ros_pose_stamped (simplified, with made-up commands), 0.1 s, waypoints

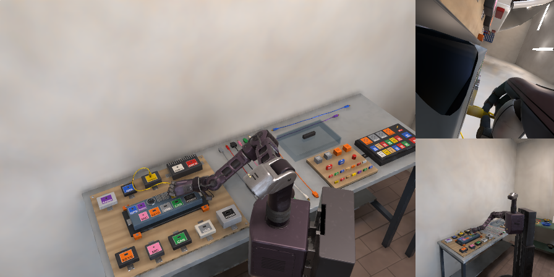R 522 -334 78, 84 -39 -39, 48 85 20, 0, tips 12 32 88, 16 45 92, 5 38 53, -9 35 47, -18 35 43. Base. Camera 21 678 1311, 23 -72 -65, -97 -25 -6
pose: {position: {x: 0.5217, y: -0.3344, z: 0.0781}, orientation: {x: 0.265, y: 0.789, z: -0.061, w: 0.551}}
gripper: {position: 0.0000}
thumb: {thumb_x: 0.0119, thumb_y: 0.0320, thumb_z: 0.0881}
index: {index_x: 0.0163, index_y: 0.0452, index_z: 0.0915}
middle: {middle_x: 0.0054, middle_y: 0.0376, middle_z: 0.0531}
ring: {ring_x: -0.0087, ring_y: 0.0354, ring_z: 0.0470}
little: {little_x: -0.0182, little_y: 0.0346, little_z: 0.0426}
base: {forward: 0.0000, left: 0.0000, turn_left: 0.000}

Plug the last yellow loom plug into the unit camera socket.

pose: {position: {x: 0.5223, y: -0.3348, z: 0.0783}, orientation: {x: 0.264, y: 0.791, z: -0.062, w: 0.549}}
gripper: {position: 0.0009}
thumb: {thumb_x: 0.0149, thumb_y: 0.0320, thumb_z: 0.0891}
index: {index_x: 0.0163, index_y: 0.0462, index_z: 0.0905}
middle: {middle_x: 0.0055, middle_y: 0.0366, middle_z: 0.0591}
ring: {ring_x: -0.0087, ring_y: 0.0344, ring_z: 0.0500}
little: {little_x: -0.0182, little_y: 0.0336, little_z: 0.0456}
base: {forward: 0.0001, left: 0.0001, turn_left: 0.000}
